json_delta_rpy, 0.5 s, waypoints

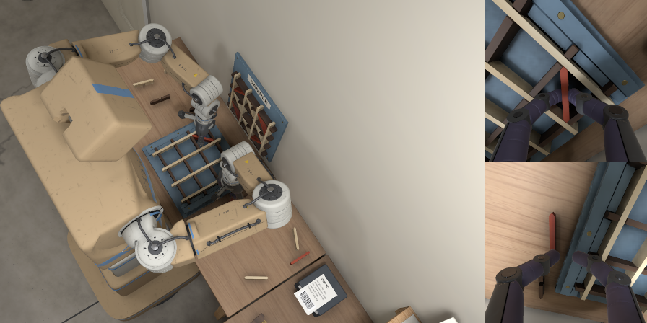R 337 -160 920, 0 0 -100, -23 97 0, 15, tips 0 -16 146, 0 15 146. L 375 59 896, -3 -3 -100, 72 69 -4, 2, tips 0 9 145, 0 -10 146. Base. Camera -25 -498 2444, 28 25 -93, 83 -55 10

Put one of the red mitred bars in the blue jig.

{"right": {"position": {"x": -0.1, "y": 0.2, "z": 0.1}, "thumb": {"thumb_x": 0.0, "thumb_y": 0.8, "thumb_z": -0.1}}, "left": {"position": {"x": -0.2, "y": 0.3, "z": -0.1}, "grip": 0.12, "thumb": {"thumb_x": 0.0, "thumb_y": 7.5, "thumb_z": 0.3}, "index": {"index_x": 0.0, "index_y": -6.4, "index_z": 0.4}}, "base": {"forward": 0.1, "left": 0.0, "turn_left": 0.0}}
